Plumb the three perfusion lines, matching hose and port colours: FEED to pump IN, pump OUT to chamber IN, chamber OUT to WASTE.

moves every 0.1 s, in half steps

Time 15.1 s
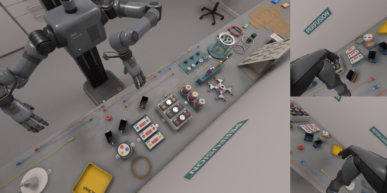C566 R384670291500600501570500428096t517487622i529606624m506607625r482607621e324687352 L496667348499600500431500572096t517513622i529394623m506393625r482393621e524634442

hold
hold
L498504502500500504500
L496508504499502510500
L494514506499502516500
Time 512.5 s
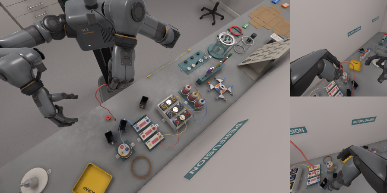C566 R443634291558580517508515401077t517498624i527589625m506595625r487540567e342629353 L483600303460591490472498596000t518457623i525438627m506467614r486457556e540620381

R503552510496494506500t500510500i499488500m500488500
R503556510496494508500t500510500i499488500m500488500
R503560510496494508500t500510500i499489500m500488500
R506560508496494508500t500509500i500495500m500488500
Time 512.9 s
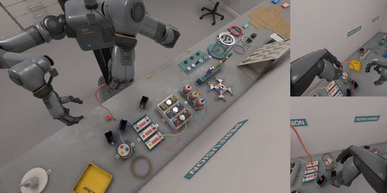C566 R443646293553583517512512401051t517510624i526575625m506580625r487540567e340632355 L483600303460591490472498596000t517457623i525438627m506467614r486457556e540620381

R506560508494494508500t500509500i500497500m500495500
R506562506494494508500t500509500i500499500m500495500e496512504
R508562502494496508500t501507499i500494499m500496499r500500499e496512502
R508562500496496508500t500500499i500499500m500499500r500500501
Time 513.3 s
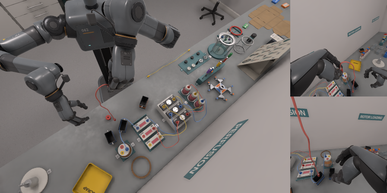C566 R445660294547587515515508402034t517521624i526571625m506572625r487540566e339635355 L483600303460591490472498596000t517457623i525438627m506467614r486457556e540620381

R508560498496494508500t500503499i500499499m500498499r500500501
R508560496494494508500t500501500i500502500m500500501
R508560498494494508500
R508560498496494506500r500500499
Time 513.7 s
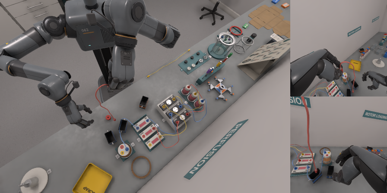C566 R446673294541590513520505402032t517522623i526570624m506571625r487540567e340641354 L483601303460591490472498596000t517457623i525438627m506467614r486457556e540620381

R510560501496494506500
R508558502494496508500m500500499
R506558508494496508500
R503556516496494506500
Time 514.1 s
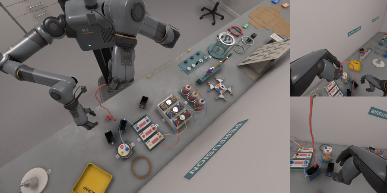C566 R448687295536593511523503403032t517522623i526571624m506571624r487540566e342647353 L483601303460591490472498596000t517457623i525438627m506467614r486457556e540620381

R501554524496494506500
R498550528496496506500
R496544528496496506500
R496536526496496506500e494508508
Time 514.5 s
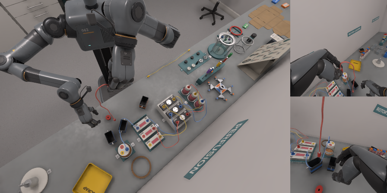C566 R447698300531595509527500404032t517522623i526571624m506571624r487540566e341652355 L483600303460591490472498596000t517457623i525438627m506467614r486457556e540620381

R499526518e494502506
R499514512e498504504
R500506506
hold
